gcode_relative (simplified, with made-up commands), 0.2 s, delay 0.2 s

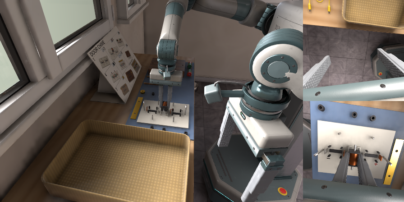R 604 49 815, 0 0 -100, 97 -25 0, 22. L 504 486 975, 0 0 -100, 0 -100 0, 128. Base. Camera 704 732 1351, -5 -80 -60, -100 6 0

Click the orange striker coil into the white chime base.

T1 G91 G1 X0.4 Y0.0 Z-5.6 A0.0 B0.0 C0.0 S0.0
